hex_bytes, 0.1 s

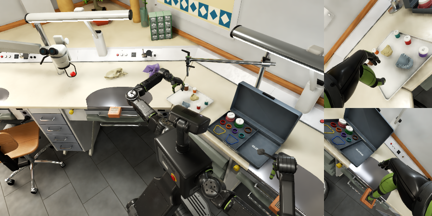R 493 988 527, 0 100 0, 63 0 78, 96, tips 15 -12 123, 21 106 124, 4 106 125, -13 107 122, -28 104 102. L 57 1125 1288, 0 100 -1, -91 0 -42, 51, tips 15 -14 125, 24 -80 126, 6 -80 126, -10 -40 66, -22 -39 60. Base. Camera 1235, -4 71 70, 100 6 0

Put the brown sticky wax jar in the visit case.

800800800800800800000800800800800800800800800800800800800800800800777759814800800800776800800800800800800800800800800800800800800800800800800
